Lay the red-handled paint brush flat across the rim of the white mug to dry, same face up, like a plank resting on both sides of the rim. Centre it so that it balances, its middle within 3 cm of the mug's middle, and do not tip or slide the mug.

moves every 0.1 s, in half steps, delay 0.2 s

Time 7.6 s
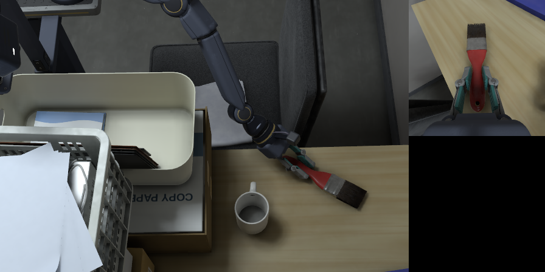C565 R538867396568561459448500414024e468786468

R491418494500522500500
R486416492500532500500
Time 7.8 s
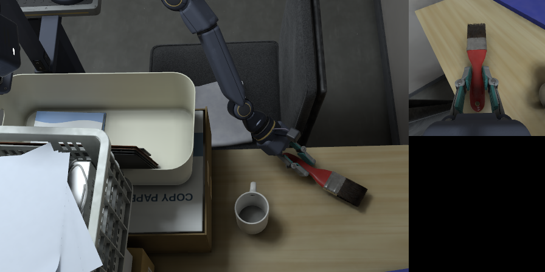C565 R538861396567561458447500415024e469780470

R480426491500534500500
R477436489500536500500
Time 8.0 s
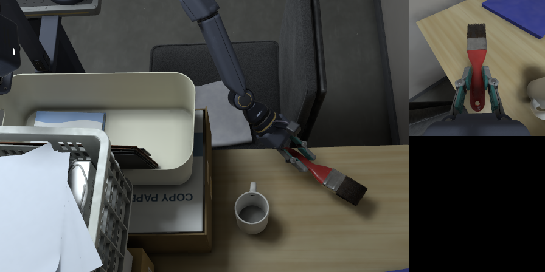C565 R537852395563561453440500420024e470772472

R474448485500536500500
R472460485500536500500
